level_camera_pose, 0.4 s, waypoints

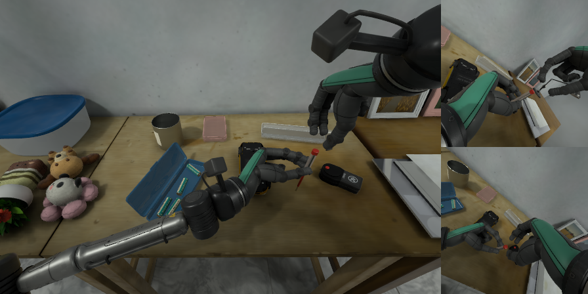R 170 208 258, 0 100 0, -3 0 100, 22, tips 15 28 124, 24 65 125, 6 65 125, -10 40 66, -21 39 60. L 158 293 266, 100 2 -5, -5 1 -100, 7, tips 15 -34 125, 24 -55 126, 6 -56 125, -10 -43 56, -22 -42 51. Base. Head 5 25. Camera 417, -2 67 74, 100 2 0
R542552314500600500497500600022t500500500i500500500m500500500r500500500l500500500 L540573316600502495495501400007t500500500i500500500m500500500r500500500l500500500 B500500500 E500500

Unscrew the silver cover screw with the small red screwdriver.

R543555315500600500497500600022 L540573316600501496496501400000t503484495i498509497m500507497l501501501 E499500
